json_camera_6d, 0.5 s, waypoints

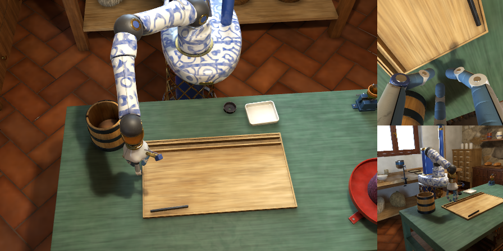R -183 147 1469, 0 58 81, -80 48 -35, 23, tips 0 -19 147, 17 10 147, -17 10 147. Base. Camera 1442, 0 -54 -84
{"arm": {"position": [-0.183, 0.147, 1.469], "rotation": [0.599, 0.651, -0.466, -0.801, 0.485, -0.352], "gripper": 0.023, "thumb": [0.000, -0.019, 0.147], "index": [0.017, 0.010, 0.147], "middle": [-0.017, 0.010, 0.147]}, "base": [0.000, 0.000, 0.000]}

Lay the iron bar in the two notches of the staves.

{"arm": {"position": [-0.072, 0.287, 1.460], "rotation": [0.615, 0.614, -0.494, -0.788, 0.481, -0.384], "gripper": 0.024, "thumb": [0.000, -0.019, 0.147], "index": [0.017, 0.010, 0.147], "middle": [-0.017, 0.010, 0.147]}, "base": [0.000, 0.000, 0.000]}
